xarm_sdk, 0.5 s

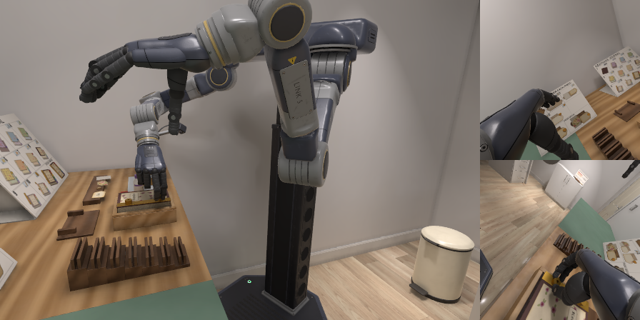R 431 -86 82, 0 0 -100, 39 92 0, 9, tips 15 34 124, 24 58 125, 6 58 125, -10 41 56, -22 41 51. L 599 178 338, 20 -45 -87, -73 52 -44, 96, tips 15 12 123, 21 -106 124, 4 -106 125, -13 -107 122, -28 -104 102. Base. Camera 781 568 371, -69 -67 -25, -70 71 2
right.set_servo_cartesian([431.0, -85.7, 81.9, -179.9, -0.1, 157.3])
right.set_gripper_position(79)
right.move_thumb(14.5, 33.9, 124.0)
right.move_index(24.2, 57.7, 125.3)
right.move_middle(6.5, 57.8, 125.3)
right.move_ring(-9.8, 41.5, 56.4)
right.move_little(-21.7, 41.0, 51.2)
left.set_servo_cartesian([599.1, 177.5, 337.7, -153.1, -13.1, -131.7])
left.set_gripper_position(850)
left.move_thumb(15.0, 12.0, 123.1)
left.move_index(21.1, -105.6, 124.2)
left.move_middle(4.0, -106.2, 125.3)
left.move_ring(-12.6, -106.9, 121.5)
left.move_little(-28.1, -104.4, 102.2)
base.move(0.0, 0.0, 0.0)

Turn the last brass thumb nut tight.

right.set_servo_cartesian([429.9, -85.8, 82.4, -180.2, 0.1, 102.2])
right.set_gripper_position(0)
right.move_thumb(17.0, 48.6, 119.2)
right.move_index(22.3, 49.3, 122.3)
right.move_middle(5.9, 49.2, 121.2)
right.move_ring(-10.8, 43.7, 55.2)
right.move_little(-21.6, 41.7, 50.6)
left.set_servo_cartesian([599.0, 177.4, 337.8, -153.1, -13.1, -131.7])
base.move(0.0, -0.1, 0.0)
